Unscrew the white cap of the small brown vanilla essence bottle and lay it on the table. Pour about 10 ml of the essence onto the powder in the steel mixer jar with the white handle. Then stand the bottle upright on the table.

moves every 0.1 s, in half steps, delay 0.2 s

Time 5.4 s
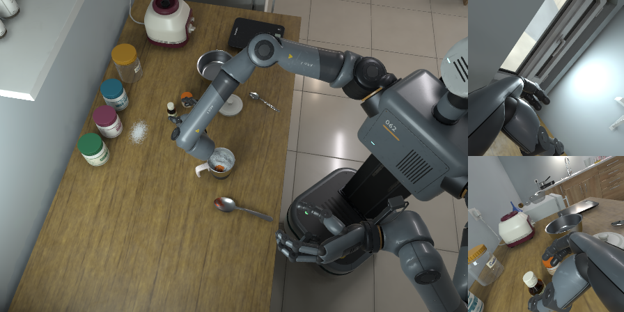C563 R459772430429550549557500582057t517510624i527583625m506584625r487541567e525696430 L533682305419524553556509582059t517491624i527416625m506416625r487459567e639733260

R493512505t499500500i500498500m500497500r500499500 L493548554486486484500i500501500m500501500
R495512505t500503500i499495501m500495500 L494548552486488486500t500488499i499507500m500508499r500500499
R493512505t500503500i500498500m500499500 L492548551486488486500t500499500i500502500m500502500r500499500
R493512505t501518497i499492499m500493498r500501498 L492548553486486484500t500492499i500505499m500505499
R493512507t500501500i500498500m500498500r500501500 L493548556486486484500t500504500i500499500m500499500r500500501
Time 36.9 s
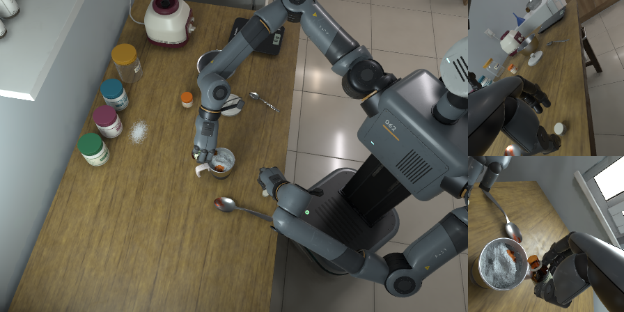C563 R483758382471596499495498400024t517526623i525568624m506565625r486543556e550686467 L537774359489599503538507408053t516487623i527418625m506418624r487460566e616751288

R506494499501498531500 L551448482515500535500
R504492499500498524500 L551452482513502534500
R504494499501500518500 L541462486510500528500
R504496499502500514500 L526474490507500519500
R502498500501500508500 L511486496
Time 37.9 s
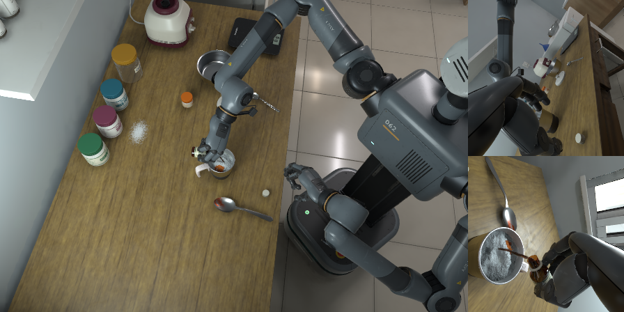C563 R483756382443582501496498400024t517526623i525568624m506565625r486543556e556683471 L551757354453587516530533411059t516491623i527415625m506415624r487460566e643759278

hold
hold
hold
hold
hold
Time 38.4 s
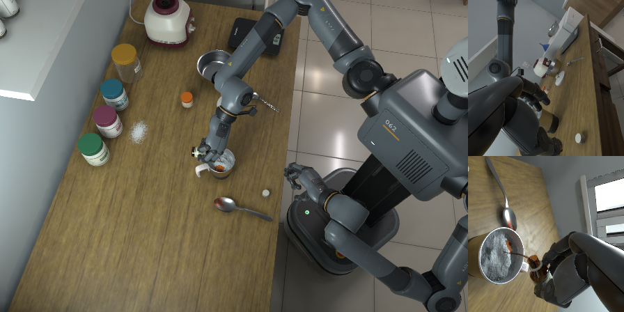C563 R484756382443582501496498400024t517526623i525568624m506565625r486543556e556683471 L551757354453587516530533411059t516491623i527415625m506415624r487460566e643759278

hold
hold
hold
hold
hold
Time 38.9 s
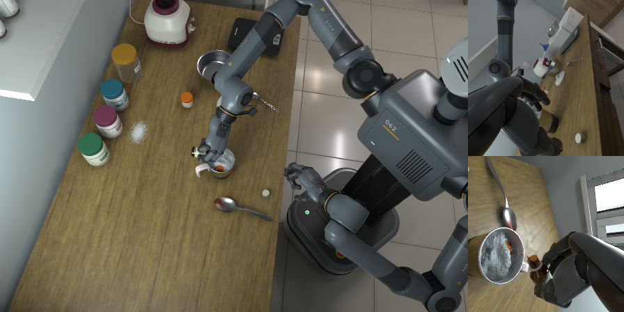C563 R484756382443582501496498400024t517526623i525568624m506565625r486543556e556683471 L551757354453587516530533411059t516491623i527415625m506415624r487460566e643759278

R498502500499500492500
R496504501499500480500
R494506501498500471500
R494506501497502467500
R494502499497502465500
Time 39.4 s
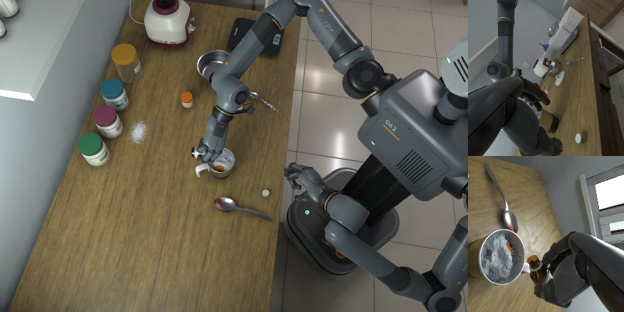C563 R483757383451587500496498400024t517526623i525568624m506565625r486543556e555684471 L551757354453587516530533411059t516491623i527415625m506415624r487460566e643759278

R496498499497500465500
R496496499498500463500
R496496499500500464500
R498494500499500465500
R500492500497502465500
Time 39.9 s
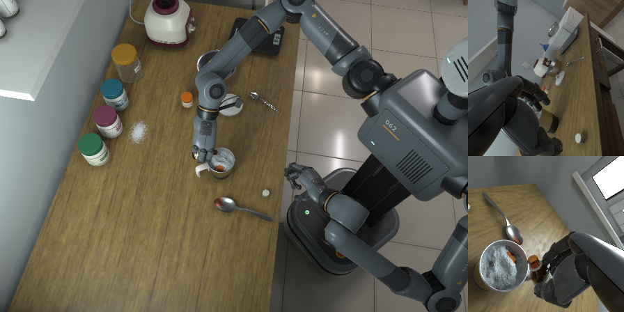C563 R483758382483598498495497400024t517526623i525568624m506565625r486543556e549687467 L551757354453587516530533411059t516491623i527415625m506415624r487460566e643759278

R500492500497502465500
R500492500498500463500
R502492500498500463500
R502494498499500465500
R502494498500500474500
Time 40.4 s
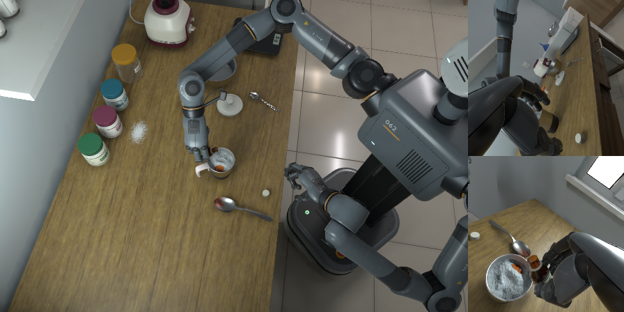C563 R484755382519598495494496400024t517526623i525568624m506565625r486543556e540692459 L551757354453587516530533411059t516491623i527415625m506415624r487460566e643759278

R502494498499500480500
hold
R502500500501500496500
hold
hold
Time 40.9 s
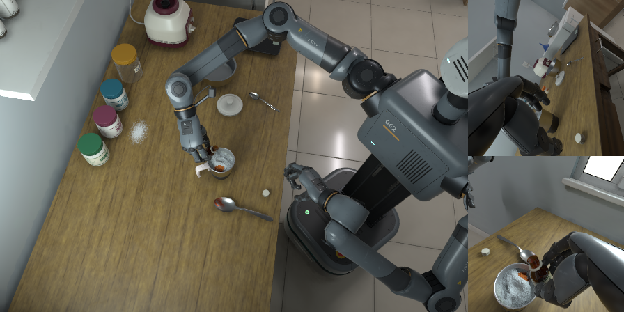C563 R485754382534594495494497400024t517526623i525568624m506565625r486543556e537694456 L551757354453587516530533411059t516491623i527415625m506415624r487460566e643759278

hold
hold
L500500500
hold
R505498507498502498500
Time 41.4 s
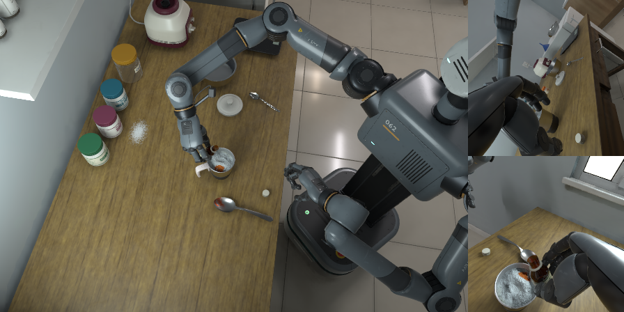C563 R485754382535594495494497400024t517526623i525568624m506565625r486543556e537694455 L551757354453587516530533411059t516491623i527415625m506415624r487460566e643759278

R519498523498502489500
R534500540499502482500
R550502555498502473500
R557506562497504469500
R559512564497504467500
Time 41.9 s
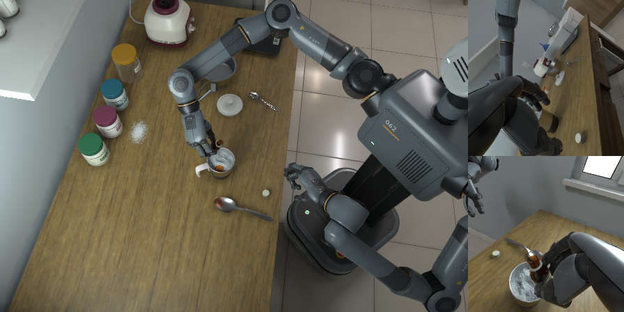C563 R492754390546589493492497400024t517526623i525568624m506566625r486543556e541693460 L551757354453587516530533411059t516491623i527415625m506415624r487460566e643759278

R555522561497502465500
R552534557495502465500
R547548550497502465500
R538560542497502465500
R531572533497502469500e478534484
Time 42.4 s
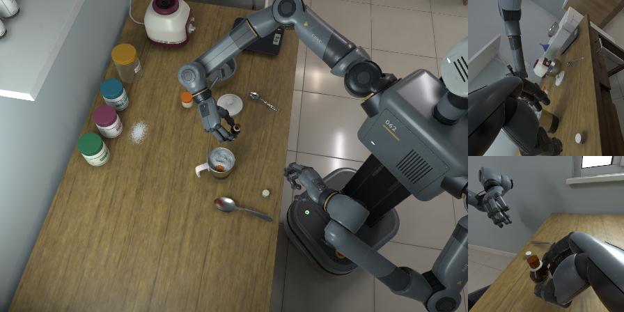C563 R506760404568572489488496401024t517526623i525568624m506566625r486543556e545693465 L551757354453587516530533411059t516491623i527415625m506415624r487460566e643759278

R523584522499502480500
R514576512500500490500
R507556507501500496500
R502530502
R502512500
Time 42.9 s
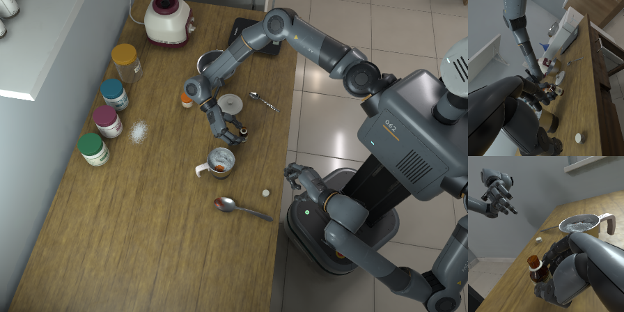C563 R513780411581557487486497401024t516526623i525568624m506566625r486543556e540704461 L551757354453587516530533411059t516491623i527415625m506415624r487460566e643759278

hold
hold
hold
R500502500
R500506500
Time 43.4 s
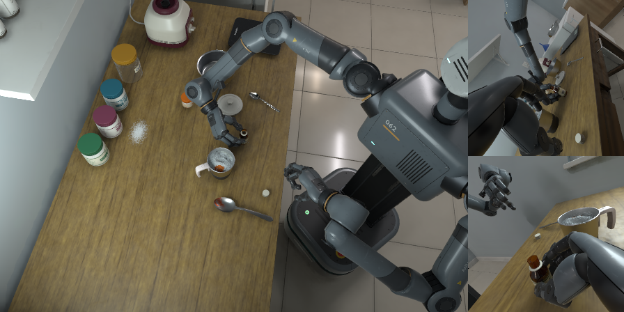C563 R513781411581557487486497401024t516526623i525568624m506566625r486543556e540704461 L551757354453587516530533411059t516491623i527415625m506415624r487460566e643759278

R500500500
hold
hold
hold
hold
